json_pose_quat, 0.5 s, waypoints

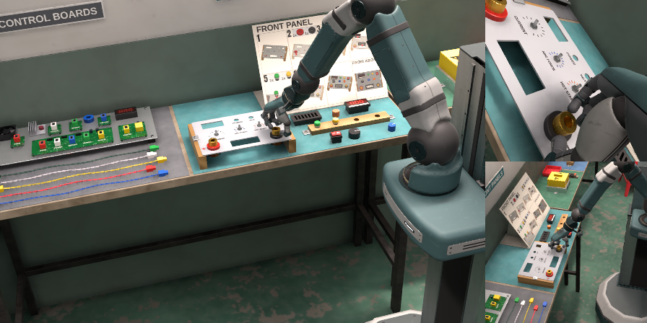R 298 -480 60, 0 1 -100, 42 -91 -1, 22, tips 16 21 106, 17 72 107, 6 44 74. Base. Camera 742 1171 1117, -16 -81 -56, -97 24 -6
{"arm": {"position": [0.298, -0.480, 0.060], "rotation": [0.005, -0.977, -0.215, 0.001], "gripper": 0.022, "thumb": [0.016, 0.021, 0.106], "index": [0.017, 0.072, 0.107], "middle": [0.006, 0.044, 0.074]}, "base": [0.000, 0.000, 0.000]}

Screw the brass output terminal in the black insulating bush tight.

{"arm": {"position": [0.298, -0.479, 0.057], "rotation": [-0.001, -0.977, -0.214, -0.001], "gripper": 0.017, "thumb": [0.017, 0.025, 0.106], "index": [0.017, 0.068, 0.107], "middle": [0.006, 0.044, 0.073]}, "base": [0.000, 0.000, 0.001]}
